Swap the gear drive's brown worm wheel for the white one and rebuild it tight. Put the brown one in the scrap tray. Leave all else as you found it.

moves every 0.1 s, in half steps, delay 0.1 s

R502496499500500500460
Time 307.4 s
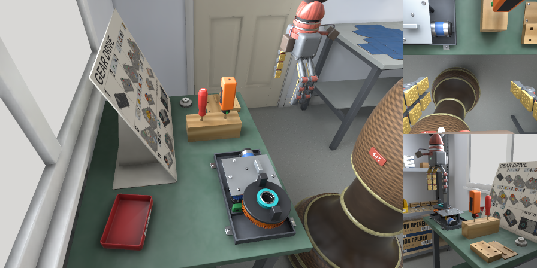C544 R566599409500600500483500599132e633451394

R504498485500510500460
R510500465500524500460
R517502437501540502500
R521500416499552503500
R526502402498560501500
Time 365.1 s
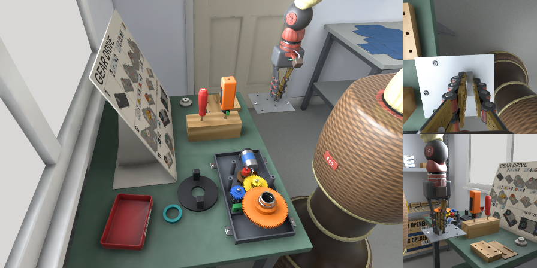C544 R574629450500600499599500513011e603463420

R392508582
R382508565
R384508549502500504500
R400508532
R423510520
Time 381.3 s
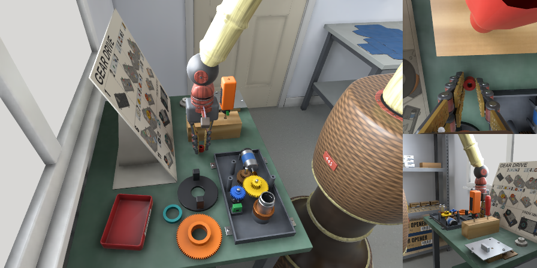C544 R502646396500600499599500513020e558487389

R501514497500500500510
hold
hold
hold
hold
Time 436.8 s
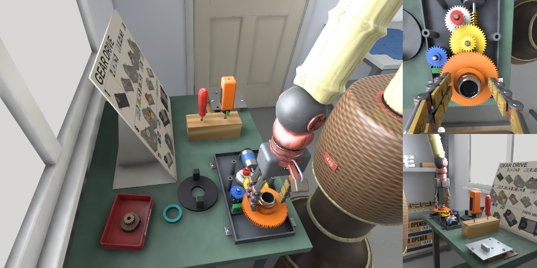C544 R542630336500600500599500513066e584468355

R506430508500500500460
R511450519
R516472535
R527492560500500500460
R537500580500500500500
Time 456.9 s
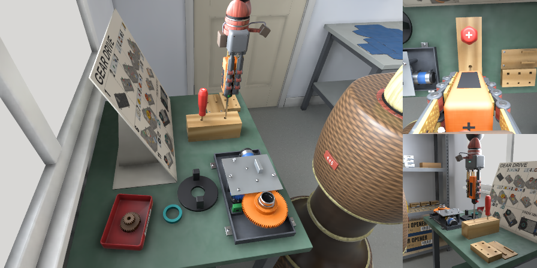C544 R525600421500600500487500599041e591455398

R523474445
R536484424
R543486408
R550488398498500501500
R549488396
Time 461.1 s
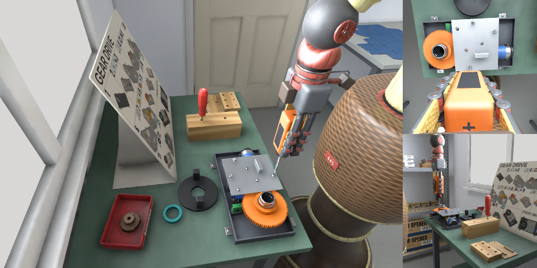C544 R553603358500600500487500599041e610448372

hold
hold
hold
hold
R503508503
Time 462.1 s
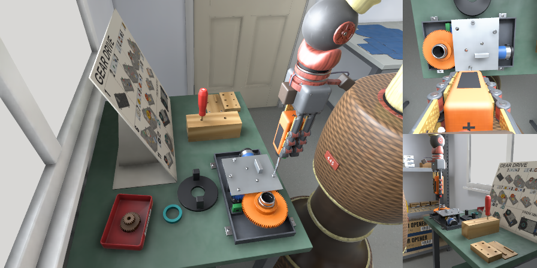C544 R553604358500600500487500599041e609448372

hold
hold
hold
hold
hold
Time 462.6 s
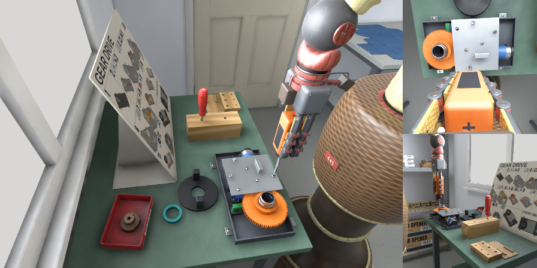C544 R553604358500600500487500599041e609448372

R505508502
hold
hold
hold
hold
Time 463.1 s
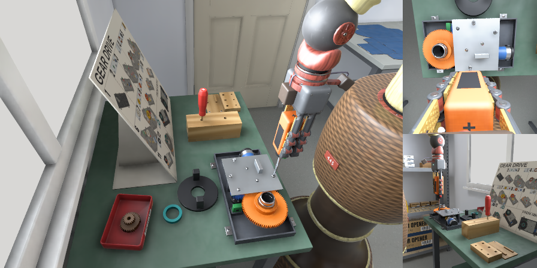C544 R553604358500600500485500599041e609448372

hold
hold
R503486503
R502466504e529496506
R495450502e535490508
R486436502e529486506
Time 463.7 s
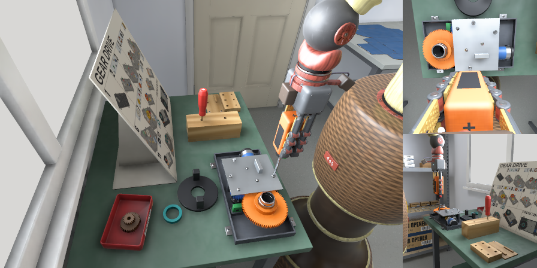C544 R553604358500600500485500599041e611448372

R470444501e500490500
R450478501
R420494497
R409502498
R411506499
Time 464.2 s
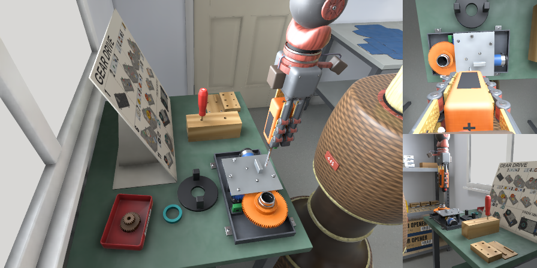C544 R542595357500600500487500599041e609447372

R421508501
R441512501
R459512501
R480508500
hold
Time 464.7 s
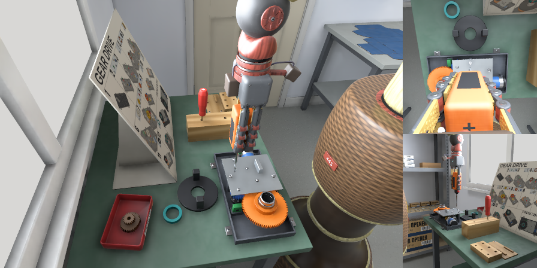C544 R523598357500600500487500599041e594453371

hold
hold
hold
hold
R499500503
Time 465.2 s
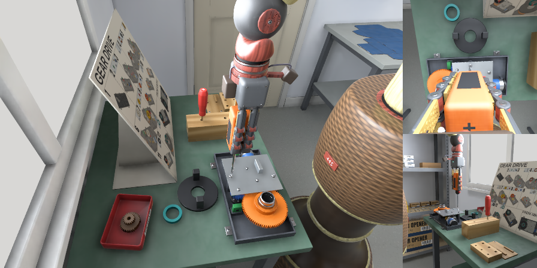C544 R523599357500600500487500599041e594454370

R500510504
R500520504
R502522504
R503520503
R503518503
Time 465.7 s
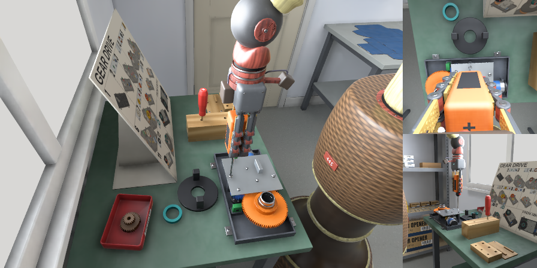C544 R522602357500600500487500599041e591455370

R503516503
R503512503
R503510503
hold
hold
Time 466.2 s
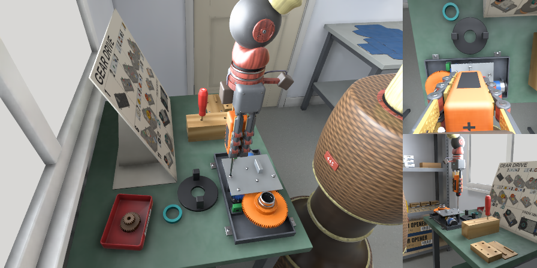C544 R522603357501600500487500599041e590456370

hold
hold
hold
hold
hold
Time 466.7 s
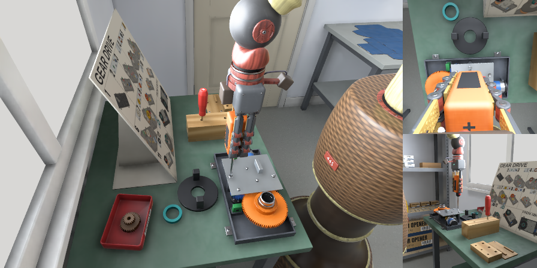C544 R522603357500600500487500599041e590456370

hold
R505508502
hold
R503508503
R503508503
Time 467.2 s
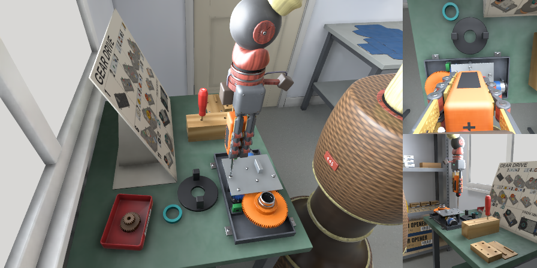C544 R522603357500600500487500599041e590456370

R503510503
hold
hold
hold
hold
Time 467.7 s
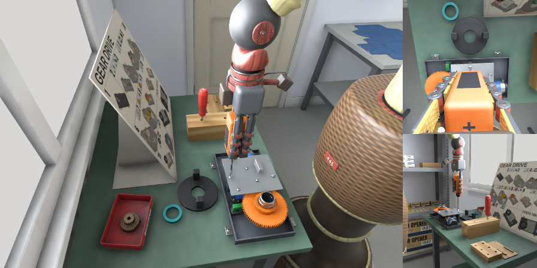C544 R522603357500600500487500599041e590456370

hold
hold
R505508502
hold
R503510503
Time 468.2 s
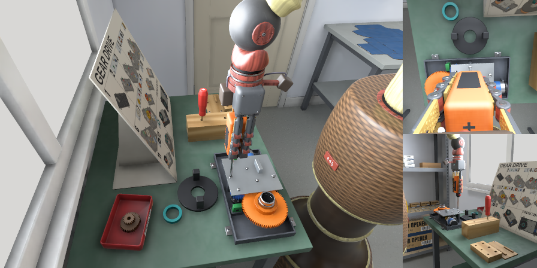C544 R522604357500600500487500599041e590456370

hold
hold
hold
R505508502
hold
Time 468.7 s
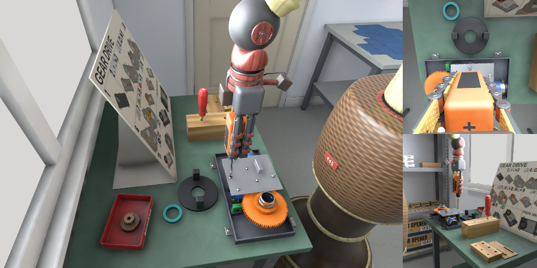C544 R522604357501600499486501599041e589456370

R505510502
hold
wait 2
R506486504
R505464506
R507448515
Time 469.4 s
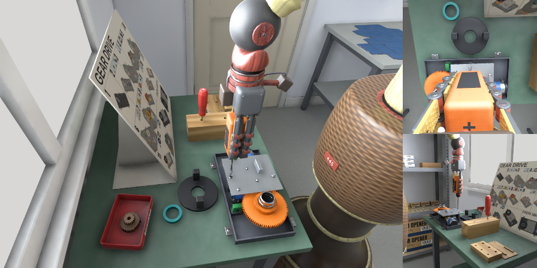C544 R522604357500600500486500599041e590456370

R510438526
R519462546
R522498563
R516512563
R511514552
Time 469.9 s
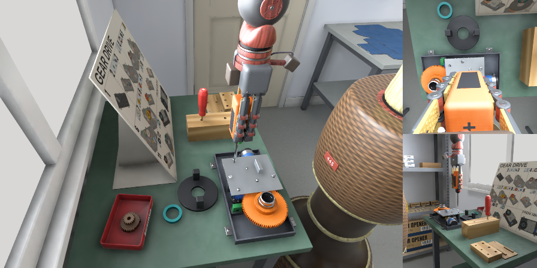C544 R525597365500600499487501599041e597452374

R509510529
hold
hold
hold
R501496502
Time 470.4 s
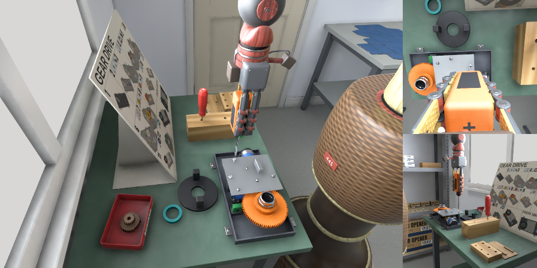C544 R527599372500600500487500599041e597452377

R501504502
R501514502
R501522502
R501522502
R503518501
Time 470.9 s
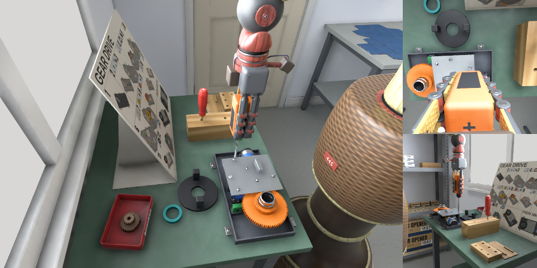C544 R526602372500600500487500599041e594454377

hold
R505514502
R505512502
R505510502
hold
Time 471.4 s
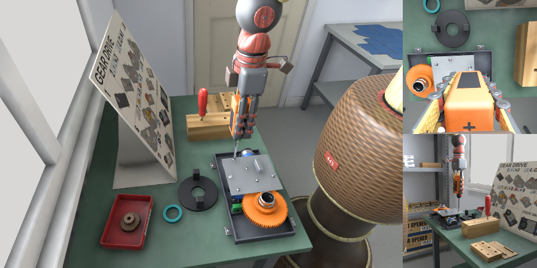C544 R526602372500600500487500599041e593454377

hold
hold
hold
hold
hold
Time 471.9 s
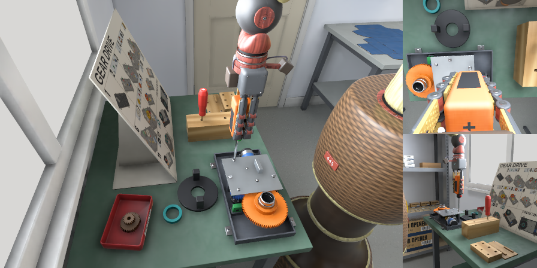C544 R526603372500600500487500599041e593454377

R504510500
hold
hold
R505508502
hold
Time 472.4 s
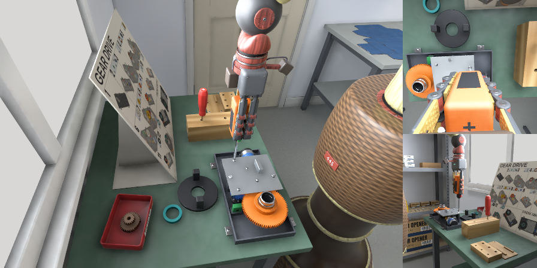C544 R526603372500600500487500599041e593454376

R505508502
hold
R504510500
hold
hold
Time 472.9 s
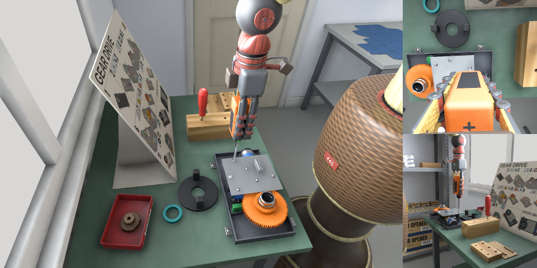C544 R526603372500600500487500599041e593454376

hold
hold
hold
R505508502
R505510502
